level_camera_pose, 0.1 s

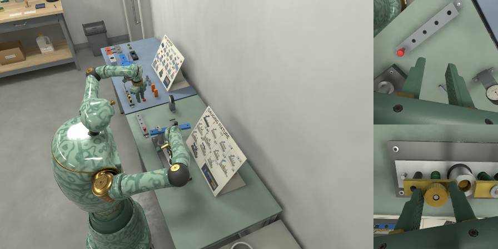R -81 1138 847, -1 100 0, -61 0 79, 37. L -310 1040 1254, 0 100 0, 45 0 89, 30. Base. Camera 1252, -1 71 70, 100 2 0
R480784462499600500439500579037 L422760564500600500545500589030 B500500500

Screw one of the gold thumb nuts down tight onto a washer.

R480784462499600500439500579000
